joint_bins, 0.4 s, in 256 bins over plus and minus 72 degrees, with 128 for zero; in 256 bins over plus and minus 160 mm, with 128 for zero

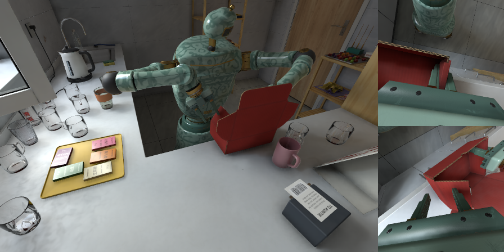R joints 125 61 -89 136 -107 75 -108, 469 -136 923, 30 45 -84, 18 84 51, 54. L joints 127 28 -112 101 -88 99 -147, 475 117 826, -34 0 -94, 1 100 0, 9. Torso joints 142. Base. Camera 1050 -440 1369, -75 26 -61, 33 94 -1

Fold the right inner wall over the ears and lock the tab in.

126 114 122 122 123 131 130 127 128 128 128 128 128 128 128 1 128 128 128 128
